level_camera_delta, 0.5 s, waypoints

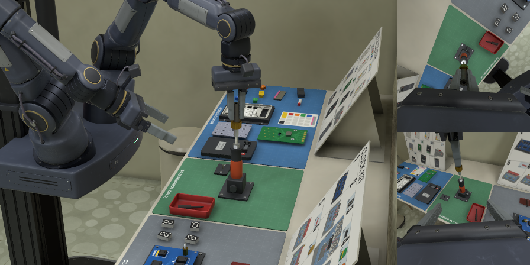R -94 667 1433, 79 59 16, 20 0 -98, 110. L 75 656 1479, 0 100 0, -99 0 -16, 14. Base. Camera 1675, -1 43 90, 100 2 0

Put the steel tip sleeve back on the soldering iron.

L499506498500500500486 B500500500
